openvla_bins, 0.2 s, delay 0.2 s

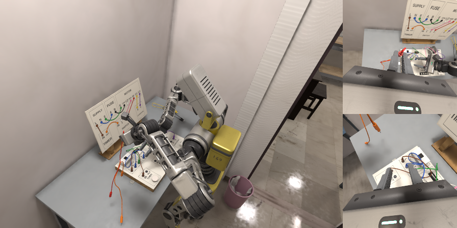R -157 216 1207, -61 78 11, -61 -56 55, 45. L -202 102 917, -59 23 78, 66 -41 62, 11. Base. Camera 1960, 12 -76 -63

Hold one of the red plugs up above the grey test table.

125 134 121 128 128 127 103 128 128 128 128 128 128 0 128 128 128
